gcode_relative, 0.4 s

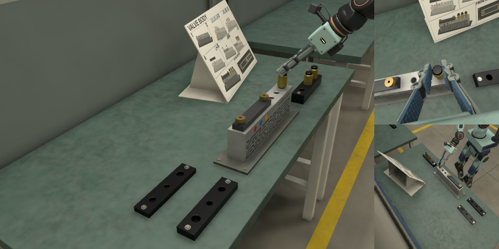R 518 140 1004, 66 19 -72, 27 -96 0, 23. Base. Camera -36 1015 1410, 66 -56 -51, -67 -74 -5

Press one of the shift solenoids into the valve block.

G91 G1 X-0.9 Y0.1 Z-10.5 A0.0 B0.0 C0.0 S12.5
